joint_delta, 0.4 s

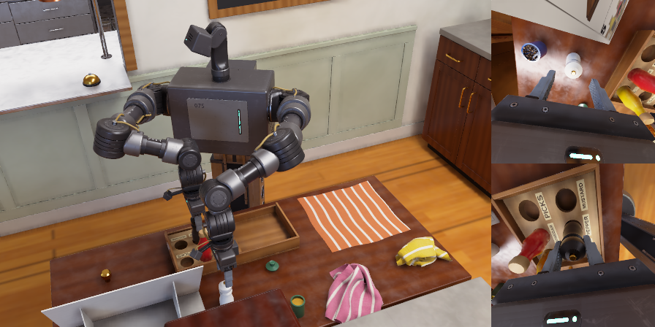R joints 101 3 -108 119 -70 2 85, 386 -34 112, 0 0 -100, -87 -49 0, 39. L joints 102 6 -117 66 -71 21 93, 625 117 139, 0 0 -100, -85 -53 0, 66. Torso joints 765. Base. Camera 1634 423 1272, -80 -18 -57, -19 98 -4

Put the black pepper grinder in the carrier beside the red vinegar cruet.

R498495480498517489499496 L501500500500499500500500 B500500500
